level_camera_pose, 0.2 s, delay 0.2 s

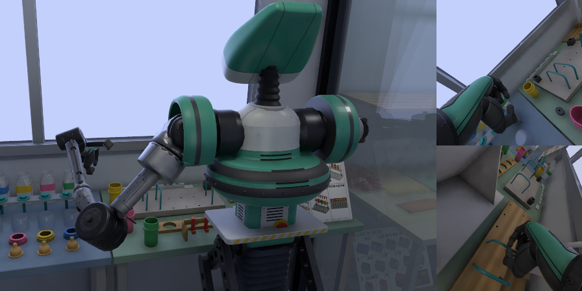R 293 638 1660, 16 99 5, -93 17 -32, 0, tips 18 37 105, 20 53 107, 7 43 66, -10 40 59, -21 39 54. L -382 529 1306, 0 95 31, 0 31 -95, 6, tips 18 -32 106, 18 -63 108, 7 -43 74, -10 -40 66, -21 -39 60. Base. Camera 724, 2 31 95, 100 -6 0
R573659665516599505407517468000t500500500i500500500m500500500r500500500l500500500 L405632577500595531500531405006t500500500i500500500m500500500r500500500l500500500 B500500500

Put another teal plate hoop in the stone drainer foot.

R573652665t500505498i500495497m500501497r500501497l500501499 L404632577i500501500
